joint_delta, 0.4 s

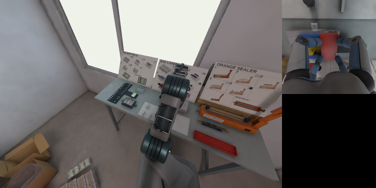R joints -51 68 33 78 1 68 -45, 599 -2 925, 0 0 -100, 89 46 0, 67, tips 0 -42 157, 43 0 157, 0 43 157, -43 0 157. Torso joints 546. Base. Camera 20 175 1520, 69 11 -71, 15 -99 0

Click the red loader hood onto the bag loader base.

R505494501494500509501514t500491500i508500500m500508500r491500500 B500500500
